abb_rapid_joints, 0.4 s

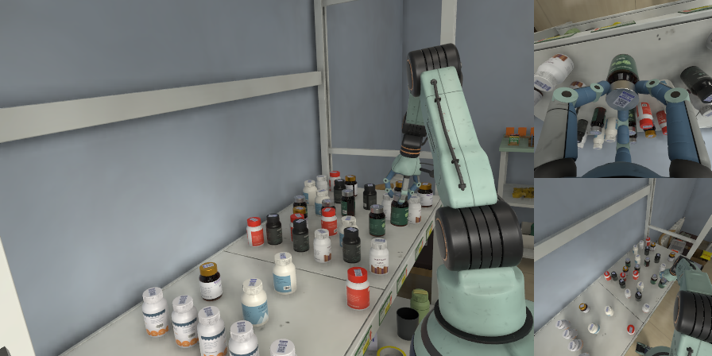R joints 96 34 91 21 51 -131, -21 -573 156, 16 -12 -98, 92 39 10, 39, tips 0 -29 146, 24 14 146, -22 13 145. Torso joints 291. Base. Camera 272 675 601, 11 -96 -27, -99 -9 -8
MoveAbsJ [95.7,34.1,91.4,21.5,50.9,-130.9], vmax, fine, tool0;
g_MoveTo 39.4;
Set_thumb [0.0,-29.0,145.7];
Set_index [24.4,13.6,145.7];
Set_middle [-22.4,13.4,144.8];
Set_torso [290.8];
Set_base [0.0,0.0,0.0];

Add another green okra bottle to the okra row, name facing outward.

MoveAbsJ [96.2,39.1,92.2,23.4,45.0,-133.7], vmax, fine, tool0;
g_MoveTo 24.4;
Set_thumb [0.0,-10.8,137.9];
Set_index [3.0,-1.8,133.7];
Set_middle [-4.4,2.4,136.8];
Set_base [-0.1,-0.1,0.0];
